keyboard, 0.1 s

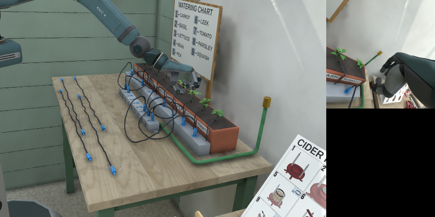R 119 381 1053, 38 92 -15, 92 -39 -10, 10, tips 17 29 106, 17 65 108, 7 43 75. Base. Camera 1427, 2 39 92, 100 -6 0

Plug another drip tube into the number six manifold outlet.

> a18 f1 w7 k3 q2 x1
